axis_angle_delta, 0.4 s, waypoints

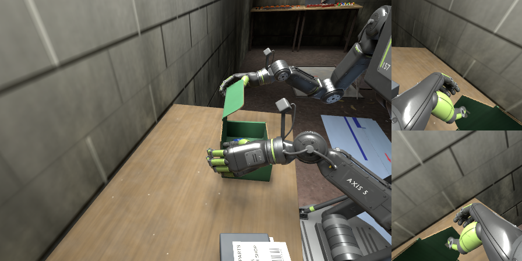R 552 -173 977, 63 66 -41, 72 -69 0, 38, tips 15 20 124, 21 73 126, 4 73 125, -12 73 121, -28 76 109. L 555 182 972, 62 -65 -44, -73 -68 -1, 38, tips 15 -21 124, 21 -73 125, 4 -74 126, -13 -74 122, -27 -75 110. Base. Camera 514 649 1356, 18 -81 -56, -98 -17 -6

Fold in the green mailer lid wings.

right position: -0.1 1.9 -0.1; rotation: 0.39 -0.03 -0.92 1.2; gripper: 3.8; thumb: 0.0 0.0 0.0; index: 0.0 0.0 0.0; ring: 0.0 0.0 0.0
left position: 0.1 -2.5 -0.1; rotation: -0.05 0.05 1.00 1.5; gripper: 3.8; thumb: 0.0 0.0 0.0; index: 0.0 -0.1 0.0; middle: 0.0 0.0 0.0; ring: 0.0 -0.1 0.0; little: 0.0 0.0 0.0
base: 0.0 0.0 0.0
